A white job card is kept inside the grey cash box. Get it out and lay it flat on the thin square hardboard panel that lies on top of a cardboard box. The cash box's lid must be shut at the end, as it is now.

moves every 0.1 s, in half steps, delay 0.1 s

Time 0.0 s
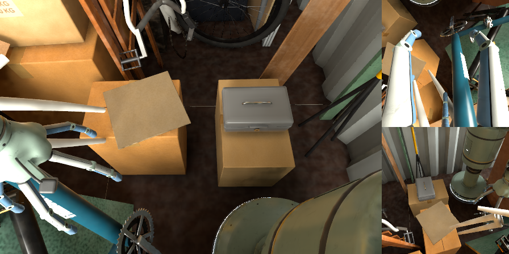C564 R434616280500600500400500501182t500400692i595469692m559581692r441581692l405469692e468498270

hold
Ri504499499l496499499
Ri515495493l485495493
Ri527491486l473491486
Ri530490483l470490483
Ri526492483l474492483
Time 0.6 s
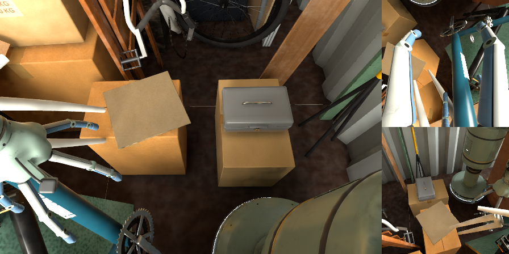C564 R434616280500600500400500501182t500400691i622461679m559581692r441581692l378461679e468498270

Ri517495487l483495487
hold
hold
R506500500500502500500
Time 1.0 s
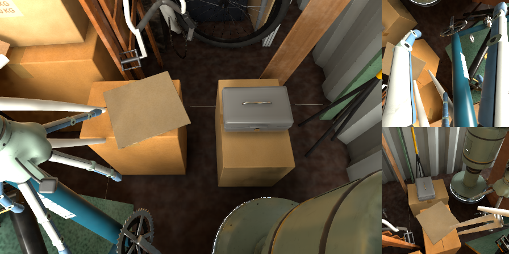C564 R434616280500600500400500501182t500400692i638455666m559581692r441581692l362455666e468498270

R537494509501510496500t500506500m497495500r503495500
R573490518500518492500t500512500m493491500r507491500
R592494527500522492500t500511500m493491500r507491500
R592504534500524492500t500509500m494491500r506491500
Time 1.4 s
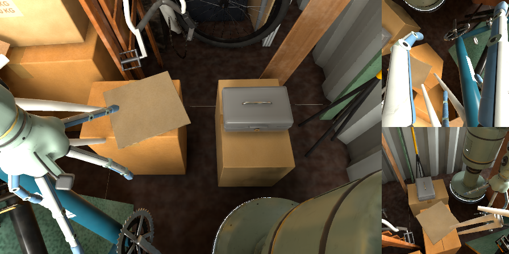C564 R447615283503600500401503512165t500411692i638455666m552572692r448572692l362455666e473494273

R589512540502528491500t500506500m494491500r506491500
R591518548500530492500t500505500m494491500r506491500
R589524553501532496500t500506500m494491500r506491500
R591530555501534496500t500507500m494491500r506491500
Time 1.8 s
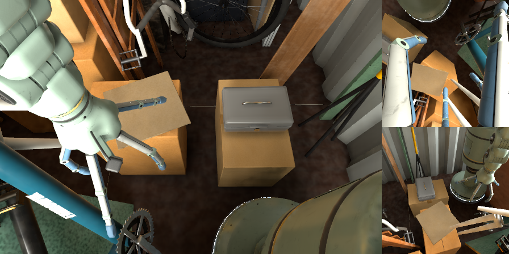C564 R466619293507600499406507533142t500419692i638455666m544561692r456561692l362455666e481493283

R587532556501536496500t500508500m494491500r506491500
R589536555499536498500t500508500m493491500r507491500
R590540553500536500500t500508500m494491500r506491500
R588542551502536501500t500508500m497496500r503496500
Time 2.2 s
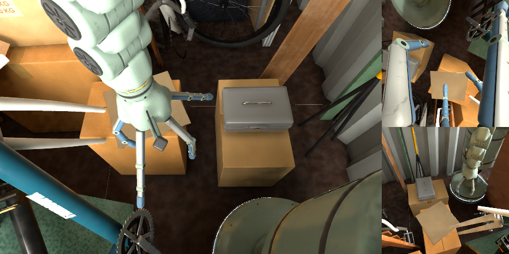C564 R484626305506600496418507557117t500430692i638455666m536550692r464550692l362455666e491498298

R589544547504536501500t500509500m498497500r502497500
R585542546505536503500t500509500
R582540544505534505500t500501500m497496500r503496500
R581540541507532504500t500511499i497501503m491488499r509488499l503501503
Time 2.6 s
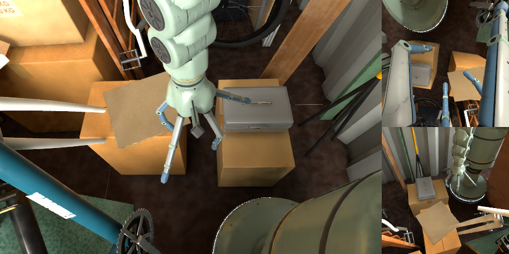C564 R502636315503600497435504576105t500439692i638455666m534547692r466547692l362455666e504505312

R580542537509532504500t500502500i500500499m500500499r500500499l500500499
R580542537510532506500t500508500i499500500m499498500r501498500l501500500
R577540540512530507500t500497500i503499497m505507500r495507500l497499497
R573538541514528507500i503499497l497499497
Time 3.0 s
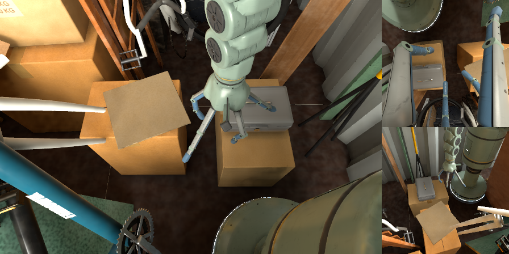C564 R519644324498600503455497589095t500446692i632457671m531543691r469543691l368457671e520513322

R571538541516526506500i503499497l497499497
R570538546520526505500i505498495l495498495
R571536549522526505500i505498495l495498495
R572536553524524504500i505498495l495498495
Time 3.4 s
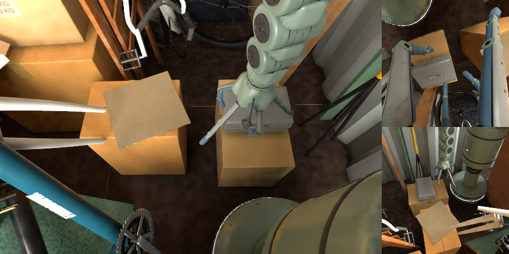C564 R533653335495599515473484595103t500442691i634456670m534547691r466547691l366457670e536523329

R576538554525522502500i505498495l495498495
R580540551527520499500i505498495l495498495
R583540546527520499500
R581536539524518498500i505498495l495498495
